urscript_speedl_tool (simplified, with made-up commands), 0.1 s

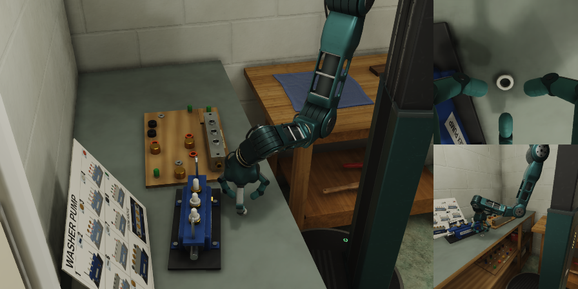R 55 895 999, 2 100 0, 79 -1 -61, 48, tips 0 -32 136, 28 16 137, -28 16 137. Base. Camera 934, -1 57 82, 100 2 0

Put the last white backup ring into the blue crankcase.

speedl(in_tool([-0.007, 0.000, 0.022, -0.01, -0.02, 0.21]), a=5)
rq_move(171)
set_thumb([0.000, 0.000, 0.000])
set_index([0.000, 0.000, 0.000])
set_middle([0.000, 0.000, 0.000])
set_base([0.000, 0.000, 0.00])
